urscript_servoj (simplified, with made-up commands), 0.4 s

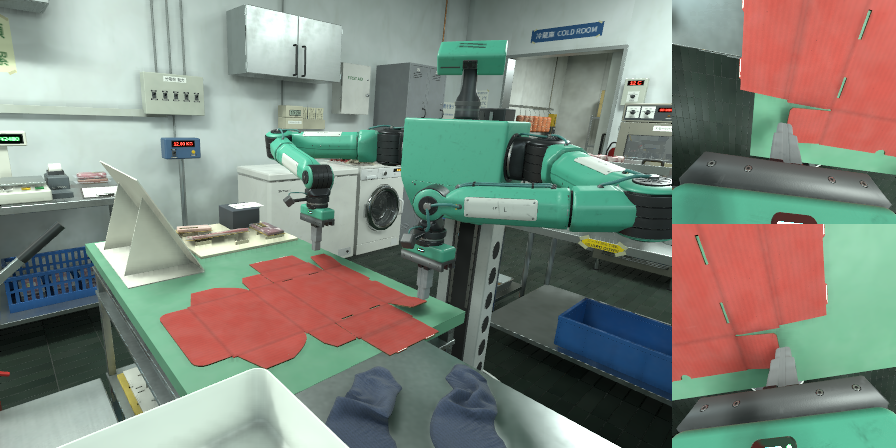R joints 88 61 -101 129 -100 81 -101, 434 -254 48, 1 0 -100, -17 -99 0, 0. L joints 83 41 -93 116 82 -85 66, 500 147 50, 0 0 -100, -16 -99 0, 0. Torso joints 622. Base. Camera 1260 537 427, -73 -63 -26, -66 75 4
right: servoj([1.5304, 1.0606, -1.7577, 2.2602, -1.7390, 1.4060, -1.7587])
right: rq_move(255)
left: servoj([1.4494, 0.7191, -1.6231, 2.0190, 1.4301, -1.4903, 1.1470])
left: rq_move(255)
set_torso([0.622])
set_base([0.000, 0.000, 0.0000])

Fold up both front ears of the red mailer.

right: servoj([1.4876, 1.0517, -1.7709, 2.2462, -1.7874, 1.3767, -1.7539])
left: servoj([1.4118, 0.7155, -1.6358, 2.0095, 1.3879, -1.4655, 1.1464])
set_base([0.000, 0.000, 0.0002])
